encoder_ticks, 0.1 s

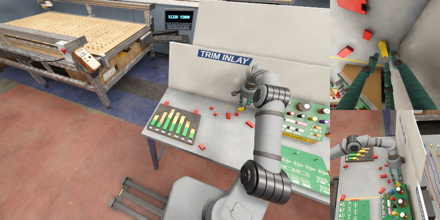R joints 27 -30 57 50 -40 75 17, 747 -124 42, 19 -28 -94, 48 86 -16, 40. Torso joints 705. Base. Camera 12 196 680, 60 23 -77, 35 -94 0
2351,1705,2695,2620,1592,2906,2238,40,705,0,0,2048

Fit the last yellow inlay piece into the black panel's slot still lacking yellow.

2356,1699,2708,2624,1596,2887,2252,40,705,0,0,2048
